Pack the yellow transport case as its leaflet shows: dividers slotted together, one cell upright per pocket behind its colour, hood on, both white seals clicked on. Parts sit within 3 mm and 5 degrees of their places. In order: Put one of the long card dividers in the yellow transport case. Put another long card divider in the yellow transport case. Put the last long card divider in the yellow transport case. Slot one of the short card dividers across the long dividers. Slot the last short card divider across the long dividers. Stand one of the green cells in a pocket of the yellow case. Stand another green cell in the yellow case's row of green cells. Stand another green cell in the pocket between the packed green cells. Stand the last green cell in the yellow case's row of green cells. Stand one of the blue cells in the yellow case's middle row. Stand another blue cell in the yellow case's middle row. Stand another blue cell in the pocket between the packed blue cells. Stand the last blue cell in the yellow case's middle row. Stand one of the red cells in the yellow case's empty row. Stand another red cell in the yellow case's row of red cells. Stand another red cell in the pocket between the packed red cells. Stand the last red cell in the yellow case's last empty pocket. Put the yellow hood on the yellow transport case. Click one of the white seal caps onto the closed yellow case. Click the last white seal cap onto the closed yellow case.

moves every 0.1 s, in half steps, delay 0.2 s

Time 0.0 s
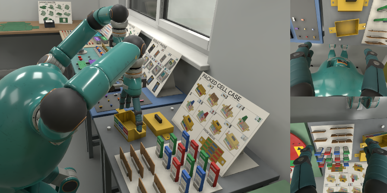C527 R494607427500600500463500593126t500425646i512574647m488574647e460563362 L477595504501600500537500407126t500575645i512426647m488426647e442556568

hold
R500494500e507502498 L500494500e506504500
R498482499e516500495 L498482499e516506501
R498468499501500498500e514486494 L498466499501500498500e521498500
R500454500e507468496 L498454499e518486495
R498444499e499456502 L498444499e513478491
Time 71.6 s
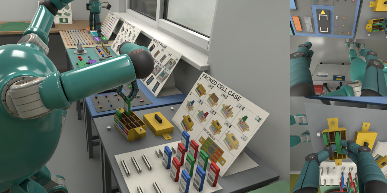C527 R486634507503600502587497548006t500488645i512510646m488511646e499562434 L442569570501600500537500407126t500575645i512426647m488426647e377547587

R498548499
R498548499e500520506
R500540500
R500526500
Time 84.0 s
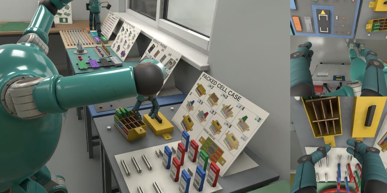C527 R510641478503600502588496547039t500471645i512528647m488528647e504563406 L442569570501600500537500407126t500575645i512426647m488426647e377546587

R579498432e496502453
R580500430500502500500e495502456
R579500432500502500500e495504463
R579502432498504499500
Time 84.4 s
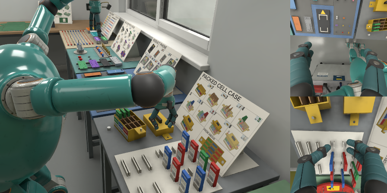C527 R529641460502600501589498545039t500471645i512528647m488528647e503565391 L442569570501600500537500407126t500575645i512426647m488426647e377546587

R580502430498504499500
R579500432500504500500
R579502432500504500500
R576502436498504499500
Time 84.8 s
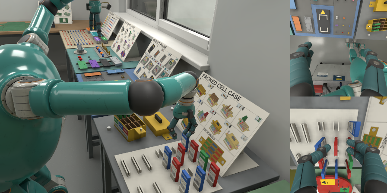C527 R547641445501600501591498542039t500471645i512528647m488528647e503568385 L442569570501600500537500407126t500575645i512426647m488426647e377547587

R568502441498504499500e504508507
R551502455498506499500
R534502471498506499500
R517500486
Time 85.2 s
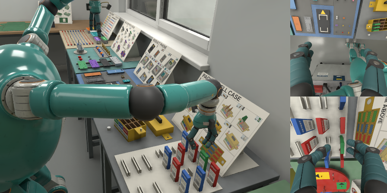C527 R560642433501600500592499540039t500471645i512528647m488528647e503570385 L442569570501600500537500407126t500575645i512426647m488426647e377547587

hold
hold
hold
R501516502500502500500t500504500i500495500m500495500
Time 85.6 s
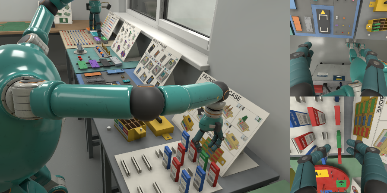C527 R563642430501600499593499538039t500471645i512528647m488528647e503571387 L442569570501600500537500407126t500575645i512426647m488426647e377547587

R501530502499502502500t500505500
R499534502i500495500m500495500
R499526502t500505500i500495500m500495500
R500516500t500505500i500495500m500495500
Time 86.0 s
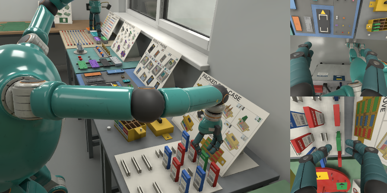C527 R563646431500600499593500537032t500475645i512524647m488524647e504573388 L442569570501600500537500407126t500575645i512426647m488426647e377547587

Ri500495500m500495500
Rt500505500i500495500m500495500
Rt500504500i500495500m500495500
Rt500504500i500495500m500495500
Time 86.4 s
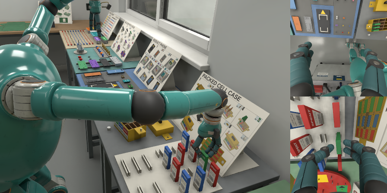C527 R563649431500600499593500537021t500480645i512519647m488519647e504575388 L442569570501600500537500407126t500575645i512426647m488426647e377547587

Rt500504500i500494500m500495500
Rt500504500i500494500m500495500
Rt500504500i500494500m500494500
Rt500499500i500499500m500497500
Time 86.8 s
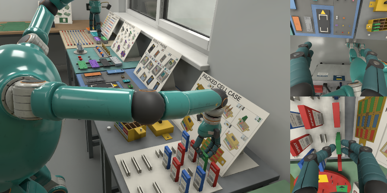C527 R563649431500600499593500537010t500485645i512512647m488513647e504575388 L442569570501600500537500407126t500575645i512426647m488426647e377547587

R500498500t500509496i500493497m500493497
R500492500t500519491i500486493m500487493
R500482500t500526486i500481490m500482490
R500478500
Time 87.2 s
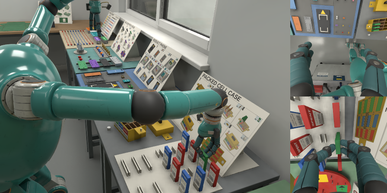C527 R563649431500600499593500537008t500486645i512511647m488511647e504575388 L442569570501600500537500407126t500575645i512426647m488426647e377547587

R500476500i500481491m500482491
R500468500
R499456502
R494432506500498500500e494462500
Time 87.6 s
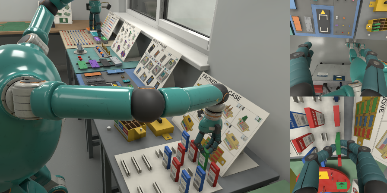C527 R564642431500600499593500537006t500487645i512510646m488510646e504572388 L442569570501600500537500407126t500575645i512426647m488426647e377547587

R486414512500496500500
R470412530500494500500
R454428549500494500500
R441450563500496500500
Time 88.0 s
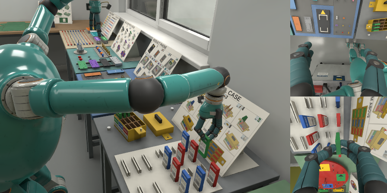C527 R560626434501600499592500539006t500487645i512510646m488510646e502563387 L442569570501600500537500407126t500575645i512426647m488426647e377546587

R432474573500496500500e495474511
R426492578500496500500e499482518
R425498580500496500500e501488525
R427498580502496501500e501486532
